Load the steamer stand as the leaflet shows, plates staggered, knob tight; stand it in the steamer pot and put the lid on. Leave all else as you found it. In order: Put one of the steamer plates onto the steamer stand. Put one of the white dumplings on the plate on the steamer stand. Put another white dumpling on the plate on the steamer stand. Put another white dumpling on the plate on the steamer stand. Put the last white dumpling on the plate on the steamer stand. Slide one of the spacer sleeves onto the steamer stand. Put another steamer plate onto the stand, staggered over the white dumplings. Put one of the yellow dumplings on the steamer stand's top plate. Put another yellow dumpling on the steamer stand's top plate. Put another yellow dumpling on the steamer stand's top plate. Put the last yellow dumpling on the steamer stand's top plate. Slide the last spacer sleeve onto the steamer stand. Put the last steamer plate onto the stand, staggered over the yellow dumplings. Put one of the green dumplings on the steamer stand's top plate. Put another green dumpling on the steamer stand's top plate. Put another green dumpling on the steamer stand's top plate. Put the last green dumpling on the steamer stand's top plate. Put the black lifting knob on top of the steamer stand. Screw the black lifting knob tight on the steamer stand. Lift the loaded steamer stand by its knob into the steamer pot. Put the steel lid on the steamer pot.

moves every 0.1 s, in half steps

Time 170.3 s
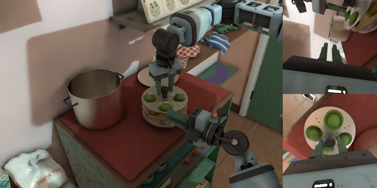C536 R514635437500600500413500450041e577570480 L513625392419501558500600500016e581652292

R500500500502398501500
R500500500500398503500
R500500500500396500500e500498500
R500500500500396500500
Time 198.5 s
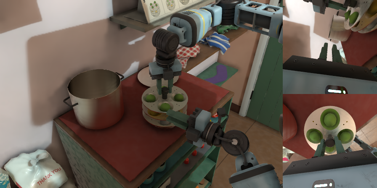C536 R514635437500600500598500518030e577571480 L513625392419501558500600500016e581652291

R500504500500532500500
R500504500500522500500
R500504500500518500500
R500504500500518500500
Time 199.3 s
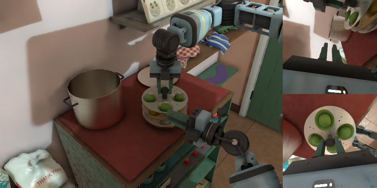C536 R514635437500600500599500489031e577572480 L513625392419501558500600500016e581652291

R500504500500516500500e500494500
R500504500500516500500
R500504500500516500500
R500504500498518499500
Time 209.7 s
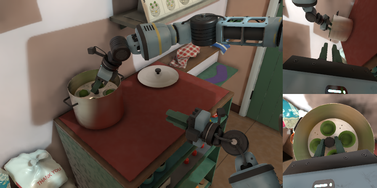C536 R443635447443582504508500600031e550579453 L513625392419501558501600500016e581652291

hold
hold
hold
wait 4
R501498498500500500517
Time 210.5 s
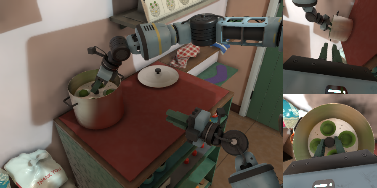C536 R443635447444582504508500600031e550579453 L513625392419501558501600500016e581652291

hold
hold
hold
R503504502
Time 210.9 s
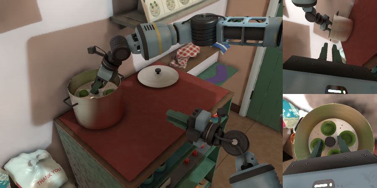C536 R443635447443582504508500600048e550579453 L513625392419501558501600500016e581652291

R508498499
R518488497
R527470498
R536456500
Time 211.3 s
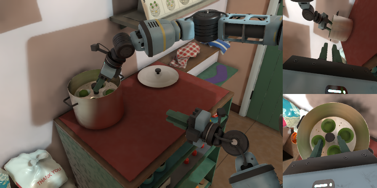C536 R447630446443582505508500600048e553577457 L513625392419501558501600500016e581652291

R552450508500504500500
R572458519498508499500
R585474532498508499500e568476569
R592492542500508497500
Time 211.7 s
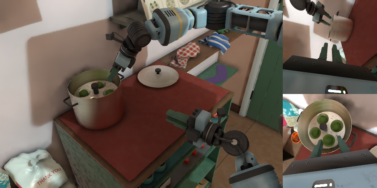C536 R461623450443582507512500599048e564572471 L513625392419501558500600500016e581652291

R591506549500508497500
R586514553500506500507
R582524558500506500500
R578526562498508499500
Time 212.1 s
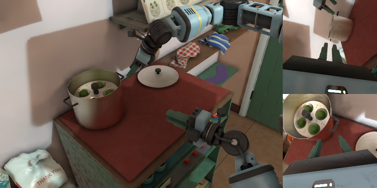C536 R482626463444582511518500598055e582573483 L513625392419501558500600500016e581652291

R574526567498508499500e579500532
R572528570500506500500
R568528572500506500500
R564530574498506499500
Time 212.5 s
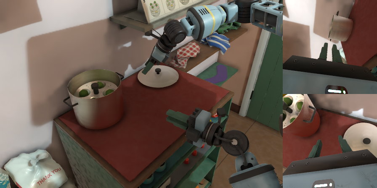C536 R498632479445582513523500597055e599574489 L513625392419501558500600500016e581652291

R561526577500506500500
R560528579501508498500
R558530582501508498500
R552530582500508500500
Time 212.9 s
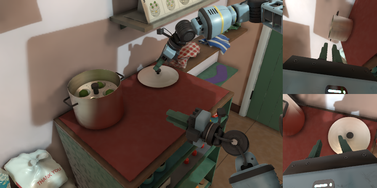C536 R510639496446583516529500596055e613575491 L513625392419501558500600500016e581652291

R550532581500508500500
R545532579500508500500e530496501
R530532565500510500500
R514530547500510500500
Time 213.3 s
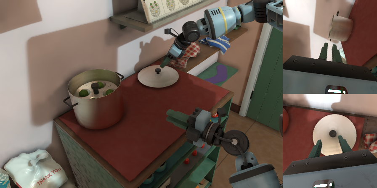C536 R519646511447583520535500594055e619575491 L513625392419501558500600500016e581652291

R500528526
R491520511
R493510502
hold
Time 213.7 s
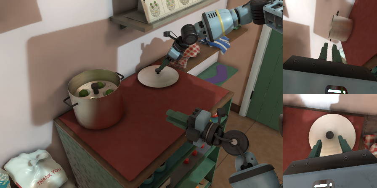C536 R518649514448583520536500593055e617576491 L513625392419501558500600500016e581652291

R500500500
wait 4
R498502499
hold
R500500500
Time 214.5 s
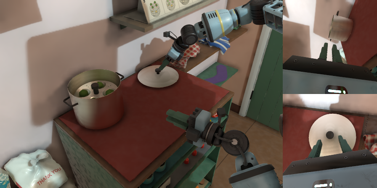C536 R518650514448583520536500593055e617576491 L513625392419501558500600500016e581652291

hold
hold
R496506502
R489516507
R481530508
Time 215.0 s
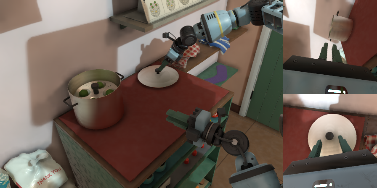C536 R516652515448583520536500593055e615577491 L513625392419501558500600500016e581652291

R474540510
R476540511
R480530509
R488518506
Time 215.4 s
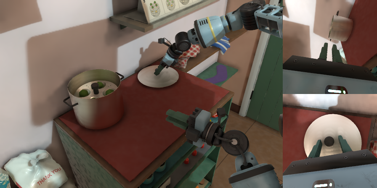C536 R511660517448583520536500593055e608581490 L513625392419501558500600500016e581652291

R496508502
hold
R500500500500500500460
R500500500500500500460
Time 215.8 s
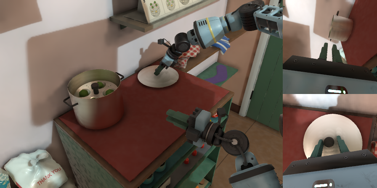C536 R511660517448583520536500593038e607581489 L513625392419501558500600500016e581652291

R498500499500500500460
R500500500500500500468
hold
R500492500
R500480500
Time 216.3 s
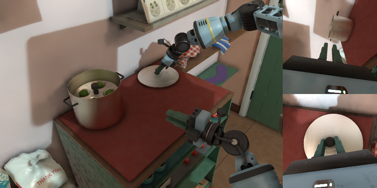C536 R511660517448583520536500593031e607581489 L513625392419501558500600500016e581652291

R500462490502498501500
R504448473502494501500
R506438448500494500500
R505432430500494500500e529470505
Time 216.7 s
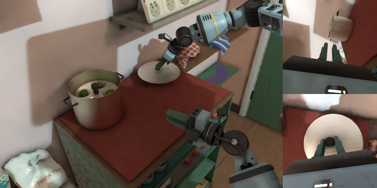C536 R512650511447583519533500594031e612578490 L513624392419500558500600500016e581652291

R500432420500492500500
R494434418497492500500
R489436417497494500500
R482436417500494500500
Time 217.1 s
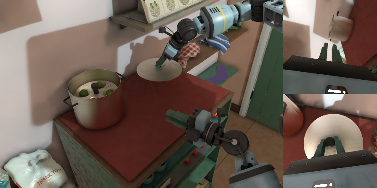C536 R511636493446583516529500596031e615573491 L513625392419501558500600500016e581652291

R475436416500494500500
R469440417500494500500
R461446420500494500500e448482494
R453450421500494500500
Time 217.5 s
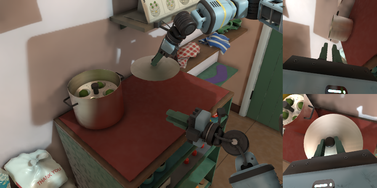C536 R504623476446583514525500597031e607570490 L513625392419501558500600500016e581652291

R444456422500494500500
R435462425500494500500
R426470433500494500500
R419474441499494502500e415486466
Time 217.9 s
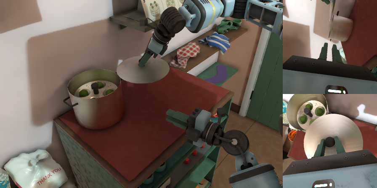C536 R490615460445583512520500598031e589568486 L513624392419501558500600500016e581652292

R412480450500494503500e414488460
R406486461502492501500e415492453
R404496470500492500500e416500448
R398492477500494503500e421500442
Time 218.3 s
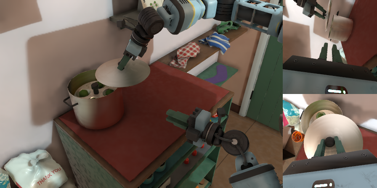C536 R469611450445583508515500599031e571566476 L513624392419500558500600500016e581652292

R399502486502494501500e420508434
R397502492502494501500e426508426
R408512496500494503500e429512426
R423518500500492503500
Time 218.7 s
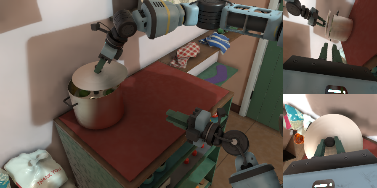C536 R448613448444583506510500599031e554568460 L513625392419501558501600500016e581652292

R451518504502494501500
R479522504502496501500
R495514503
hold
